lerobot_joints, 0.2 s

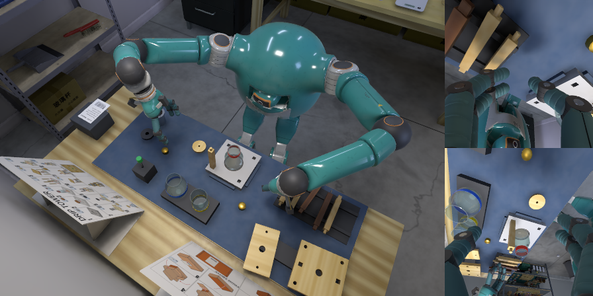R joints 118 80 -54 93 118 -108 -143, 490 -247 232, -6 25 -97, -97 -23 0, 100, tips 0 -59 145, 12 58 147, -12 58 147. L joints 131 60 -95 83 -52 92 -15, 508 144 99, -33 -12 -94, 45 -89 -5, 24, tips 0 21 145, 12 -20 147, -12 -20 147. Torso joints 358. Base. Camera 913 129 943, -48 -22 -85, -37 93 -3
{"right_j1.pos": 117.7, "right_j2.pos": 80.5, "right_j3.pos": -53.6, "right_j4.pos": 92.7, "right_j5.pos": 118.2, "right_j6.pos": -107.9, "right_j7.pos": -143.2, "right_grip.pos": 79, "right_thumb_x.pos": 0.0, "right_thumb_y.pos": -59.2, "right_thumb_z.pos": 145.3, "right_index_x.pos": 11.5, "right_index_y.pos": 57.9, "right_index_z.pos": 146.9, "right_middle_x.pos": -11.5, "right_middle_y.pos": 57.9, "right_middle_z.pos": 146.9, "left_j1.pos": 131.2, "left_j2.pos": 60.4, "left_j3.pos": -95.1, "left_j4.pos": 83.3, "left_j5.pos": -51.7, "left_j6.pos": 91.9, "left_j7.pos": -15.5, "left_grip.pos": 19, "left_thumb_x.pos": 0.0, "left_thumb_y.pos": 21.1, "left_thumb_z.pos": 145.1, "left_index_x.pos": 11.5, "left_index_y.pos": -20.2, "left_index_z.pos": 146.6, "left_middle_x.pos": -11.5, "left_middle_y.pos": -20.0, "left_middle_z.pos": 146.7, "t1.pos": 357.6, "forward.pos": 0.0, "left.pos": 0.0, "turn_left.pos": 0.0}

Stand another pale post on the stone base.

{"right_j1.pos": 117.9, "right_j2.pos": 80.4, "right_j3.pos": -53.6, "right_j4.pos": 92.6, "right_j5.pos": 118.2, "right_j6.pos": -108.0, "right_j7.pos": -143.2, "right_grip.pos": 79, "right_thumb_x.pos": 0.0, "right_thumb_y.pos": -59.2, "right_thumb_z.pos": 145.1, "right_index_x.pos": 11.5, "right_index_y.pos": 57.5, "right_index_z.pos": 146.5, "right_middle_x.pos": -11.5, "right_middle_y.pos": 58.5, "right_middle_z.pos": 146.6, "left_j1.pos": 130.5, "left_j2.pos": 59.6, "left_j3.pos": -95.1, "left_j4.pos": 83.3, "left_j5.pos": -55.8, "left_j6.pos": 94.8, "left_j7.pos": -33.1, "left_grip.pos": 19, "left_thumb_x.pos": 0.0, "left_thumb_y.pos": 21.0, "left_thumb_z.pos": 145.1, "left_index_x.pos": 11.5, "left_index_y.pos": -20.1, "left_index_z.pos": 146.6, "left_middle_x.pos": -11.5, "left_middle_y.pos": -20.0, "left_middle_z.pos": 146.8, "t1.pos": 356.8, "forward.pos": -0.1, "left.pos": 0.2, "turn_left.pos": 0.0}
